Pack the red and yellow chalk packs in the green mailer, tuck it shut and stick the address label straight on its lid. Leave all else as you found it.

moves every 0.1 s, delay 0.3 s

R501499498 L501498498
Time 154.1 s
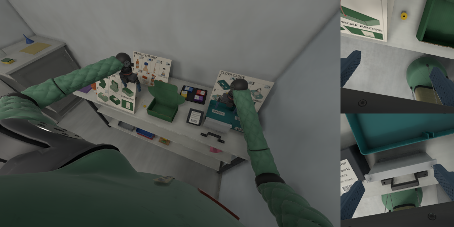C555 R590673376500600500592500460110e610664259 L426658414500600500592500460110e336601325

hold
L501498498
R502498498 L502498498 B500501500
R503498497 L503498497 B500502501
R503499497 L503498497 B501503501
R503499496 L503498497 B501503501
R505499496 L505499497 B501504501
R506498495 L506498496 B501504501
R506498495 L506498496 B501505501
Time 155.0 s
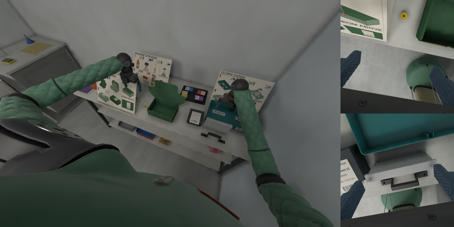C555 R591673376500600500592500460110e610664259 L427658414500600500592500460110e336602325

R506499494 L507498495 B501506501
R507499494500501500500 L507498495500501500500 B501506501
R508499493 L507499496 B501506502
R508499493 L508499495 B502507502
R509499493 L509498494 B502508502
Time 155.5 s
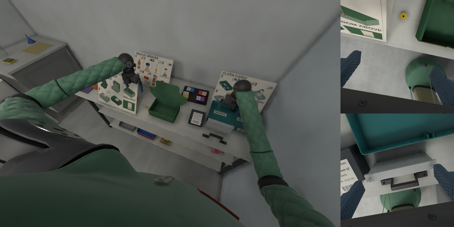C555 R594673373500600500592500460110e612664257 L430658412500600500592500460110e337604326

R509498493 L510498495 B501508502
R510498491 L511498494 B502509502
R511498491500501500500 L511498493500501500500 B502509502
R512499491 L512498494 B502510503
R512500490 L513498493 B502510503
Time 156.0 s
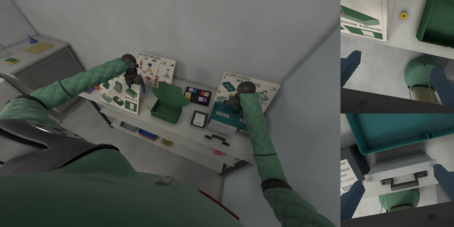C555 R598673370500600500591500459110e614664253 L435658410500600500591500459110e340606327

R511499490 L512499493 B502510502
R513499490 L513499492501501500500 B502511503
R514498490501501500500 L514498492 B503512503
R514498489 L514498492 B503513503
R513499489500501500500 L515498493 B502513503
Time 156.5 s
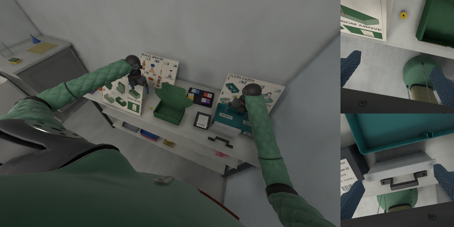C555 R605673366500600499591500459110e618664248 L442658407500600500591500458110e343610328

R514499488 L515498492500501500500 B502513503
R515499487 L516498491 B503513503
R516499487500501500500 L517499491 B503513504
R516499488 L518499491500501500500 B503514504
R516499487 L517498491 B503515504
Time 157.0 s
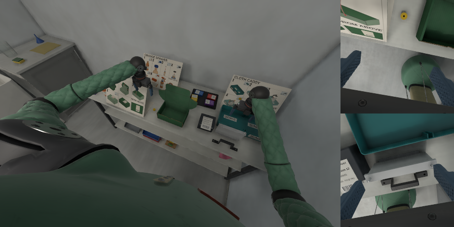C555 R612673360500600500590500457110e622664242 L449658404500600500590500457110e347614330

R516499486 L517498490 B503515504
R516499486500501500500 L517499490500501500500 B503515504
R517498486 L517498490 B503516504
R518498486500501500500 L519498490 B503516504
R517499486 L518499490 B504515503
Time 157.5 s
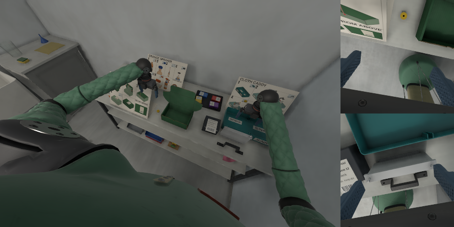C555 R620673354500600500590500456110e626663235 L458658399500600500590500456110e352619333

R517500485 L519499489500501500500 B504516504
R519499485500501500500 L520498489 B503517504
R517498486 L518498490500501500500 B503516504
R518498484500501500500 L519498489 B504517504
R518499484 L519499488500501500500 B504517504
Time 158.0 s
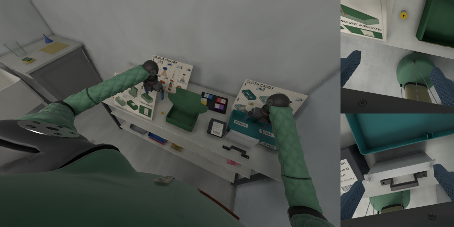C555 R630674347500600500589500455110e630662228 L468658395500600500589500455110e359624335

R518500485500501500500 L520499489 B503517504
R518499485 L520498489500501500500 B503517505
R519499483500501500500 L520498488 B504517505
R518499484 L519499488 B504517504
R519499484500501500500 L520499489500501500500 B503518504
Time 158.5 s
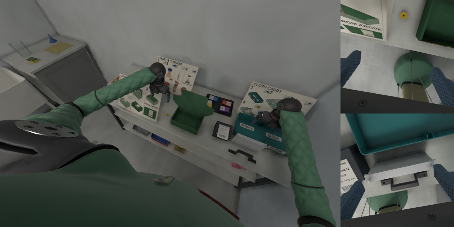C555 R639673339500600500588500453110e634660220 L479658390500600500588500453110e366630338

R517499484 L519499489 B503517504
R516499484500501500500 L518498488500501500500 B504517504
R518498485 L519498489 B504517504
R518499484500501500500 L519499489 B503517504
R517499484 L518499489500501500500 B503517505
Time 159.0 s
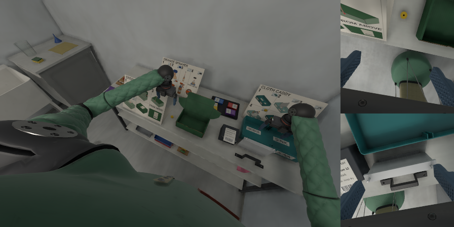C555 R649674331500600500588500452110e638658211 L489658384500600500588500452110e375635341

R516498484500501500500 L517498488 B504517505
R516498484 L518499489 B504516504
R517499484 L518499489500501500500 B503517504
R516499485500501500500 L518499489 B503517504
R515498485 L517499489 B504516504
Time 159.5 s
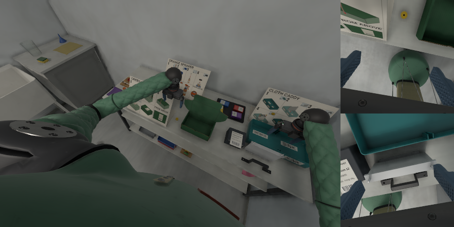C555 R658673323500600500587500451110e641655204 L499658378500600500587500451110e384639343

R515498485 L517499489500501499500 B504516504
R515498485500501499500 L516499490 B503516504
R514498485 L515499490500501500500 B503516504
R514498485500501500500 L515498489 B503516504
R514497486 L514499490500501500500 B503515504
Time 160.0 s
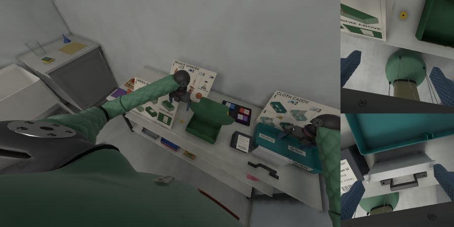C555 R668674315500600500586500449110e643652196 L509658373500600500586500449110e393644345

R513498487 L515499490 B503514504
R513499487 L515499490 B503514503
R513498486500501500500 L515499490500501500500 B503514503
R512498487 L513499490 B503514504
R511498487 L513498490 B503514504
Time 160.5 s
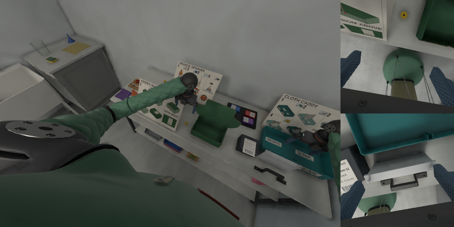C555 R676674308500600500586500448110e645649189 L519658368500600500586500448110e402647346

R510498488 L512499491 B503513503
R511498488500501499500 L512499491500501499500 B502512503
R511498487 L512499491 B502512503
R510498487500501500500 L511498492 B503512503
R510498489 L511498492e514498506 B503511503
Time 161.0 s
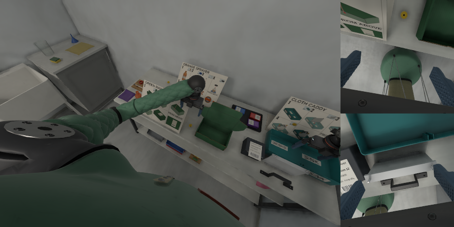C555 R683674301500600500585500448110e646646183 L526658363500600500585500447110e410649346

R509498491 L510499493500501500500 B502511503
R508498490 L509499493 B502511502
R507498490 L508499493 B502510502
R508498491500501500500 L508499493e513498504 B502509503
R508498491 L509499493e512497505 B502509502
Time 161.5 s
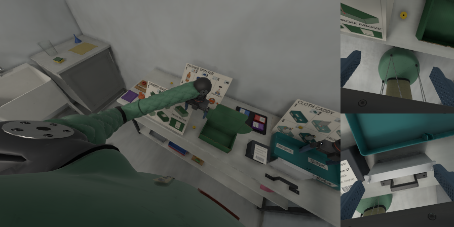C555 R689674296500600500584500446110e647644179 L533658359500600500584500446110e416650348

R507498492 L508498494e512498504 B501508502
R506499492 L507499494500501500500 B501507502
R505498492 L506499494 B502507502
R504498493 L505499495 B502507502
R504498494500501499500 L504499496 B501506501
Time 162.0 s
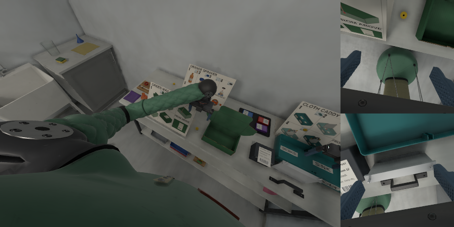C555 R694674291500600500584500446110e647642175 L538658356500600500584500446110e421650349

R503498494 L504499495e509499503 B501506501
R503497494 L504498495e508498504 B501505501
R503498495 L503498497 B501504501
R503498496 L503498497 B501504501
R502498497 L502499497 B501503501
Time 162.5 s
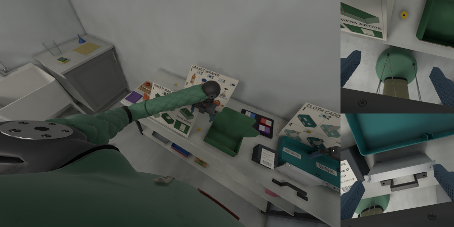C555 R696674288500600500584500445110e647641173 L541658353500600500584500445110e425650349

R501498497 L501499498 B500502501
B500502501
R499498498 L499498498
R499497499
L500499499500501500500
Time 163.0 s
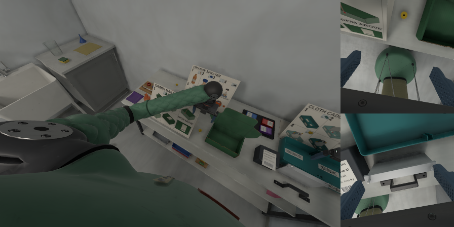C555 R698674286500600500583500445110e648640172 L543658352500600500584500445110e427650350

hold
hold
hold
hold
Re510488500
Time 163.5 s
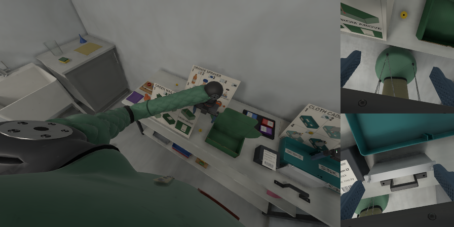C555 R699674286500600500584500445110e648640172 L544658352500600500583500444110e427650350

Re519475495
Re521470494
Re521470495
Re520470497
Re519470498
Re518470500
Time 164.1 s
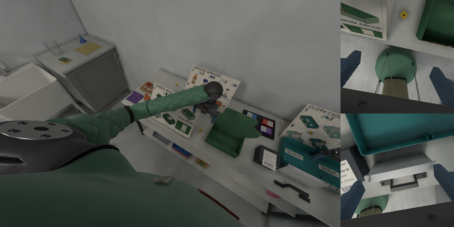C555 R699674286500600499584499445110e654631168 L544658352500600500583500445110e427650350

Re517471502
Re516471503
Re515472504
Re514473505
Re512477507
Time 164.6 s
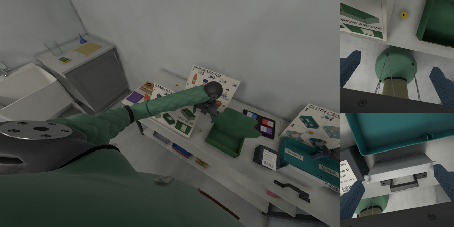C555 R698674286500600499583499445110e664612165 L544658352500600500583500445110e427650350

Re511478508
Re510479508
Re508483508
Re507486508
Re506489509
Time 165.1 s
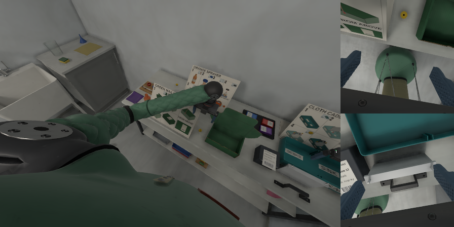C555 R698674286500600499583499445110e671594165 L543658352500600500583500445110e426650350

Re505492509
Re504494508
Re503497507
Re503497508
Re503497508
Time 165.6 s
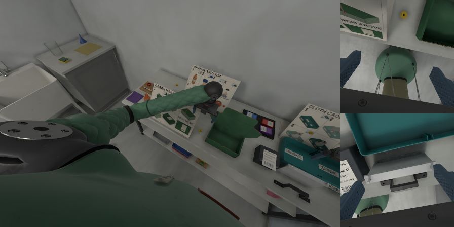C555 R698674286500600500583499445110e676581167 L543658352500600500583500445110e426650350

Re503498508
Re503499509
hold
Re502501507
Re502500507
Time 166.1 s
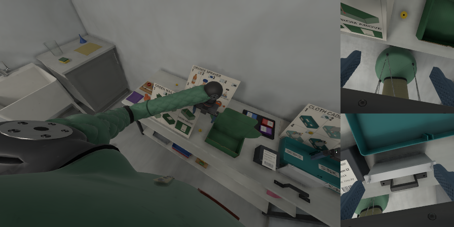C555 R698674286500600500583500445110e677575169 L543658352500600500583500445110e426650350

Re502500507
Re502500507
hold
Re502502508
Re503499510
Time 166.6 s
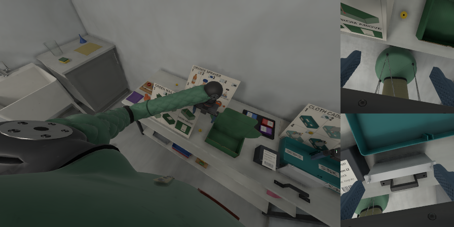C555 R698674286500600500583500445110e678570170 L543658352500600500583500445110e426650350

hold
Re502501508
hold
Re502501507
Re503499510
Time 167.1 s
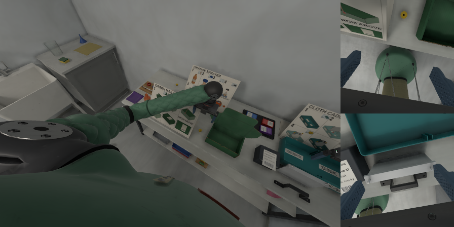C555 R698673286500600500583499445110e679567171 L543658352500600500583500445110e426650350

hold
Re502501508
hold
Re503500510
hold
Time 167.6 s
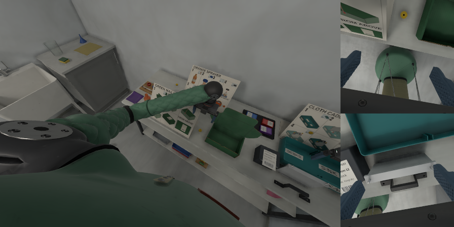C555 R698673286500600500583500445110e680565172 L543658352500600500583500445110e426650350

hold
hold
hold
R497500518500508500497 L495499501503507497500e488482515
R495501537500516500494 L491499502505514494500e472465528
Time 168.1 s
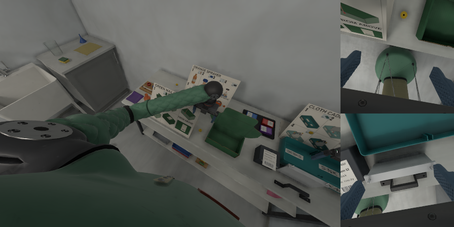C555 R698673286500600500583500445110e680563173 L543657352500600500583500445110e426650350

R493502545500518500500 L488499505506516492500e467458531
R494502543500518499497 L489500504505515492500e471469520
R495502544500519499500 L490500502505516492500e474481509
R495502542500518500497 L492501500506516492500
R495502541501518500500 L493503501506516492500
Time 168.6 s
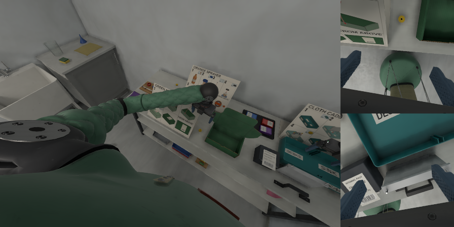C555 R697675299500600499572500431104e682568184 L541658353507600506573499432110e416639359

R495501541501518499496 L494505501506516492500
R495502543500519499500 L494507501506516493500
R495502543500518500497 L495506501505514493500
R494502543501518500500 L496503501503508496500
R494502542501518499497
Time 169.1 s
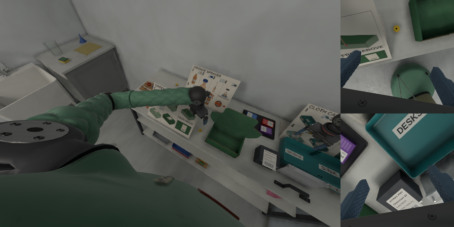C555 R695677322500600500543500410094e683577204 L538660354524596512549499413110e401632359

R495504541500518499500 L499499498500500499500
R495507540500518500500
R495511538501518499500 L499499499
R495515538501518499500
R494518537500518499500e481518551
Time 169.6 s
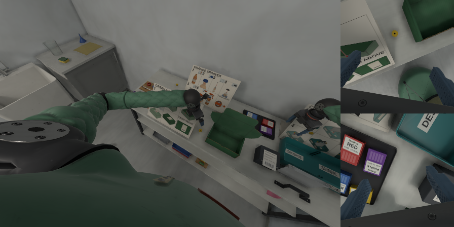C555 R693679346500600499509499400088e681585225 L537662354532594513537500407110e395631357

R495520536500518499500e479518551
R495522536501518499500e476520550
R495523535501518500500
R496521534501518499500
R495521532500517499500
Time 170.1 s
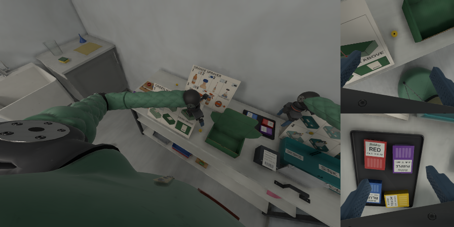C555 R691689367500600499475499403088e673593247 L537662354532594513537500407110e395631357

R496513519500510499500
R498503505
hold
R499498498501500500500
hold
